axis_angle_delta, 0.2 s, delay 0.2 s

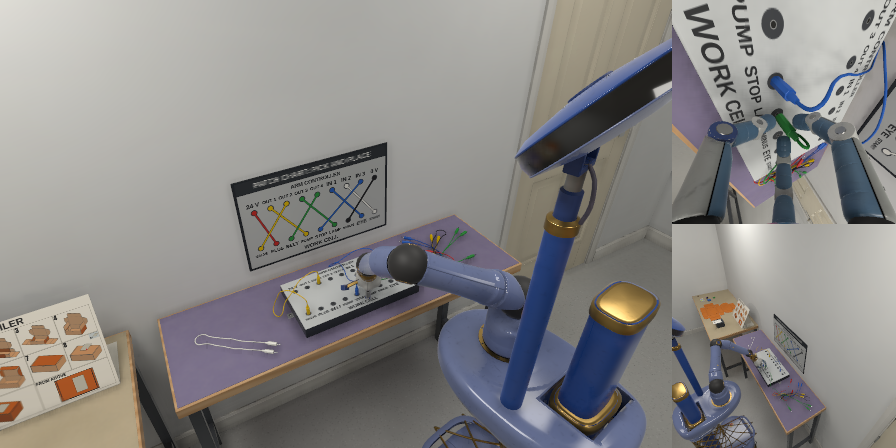R 557 101 78, 42 -34 -84, 60 -58 54, 23, tips 0 -19 146, 17 10 147, -17 9 147. Base. Camera -356 830 1157, 69 -45 -57, -58 -81 -6

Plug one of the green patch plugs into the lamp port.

position: 0.7 -0.2 1.4; rotation: 0.63 0.47 -0.61 35.3; gripper: 2.4; thumb: 0.0 0.0 0.0; index: 0.0 0.0 0.0; middle: -0.1 0.1 0.0
base: 0.0 0.0 0.0
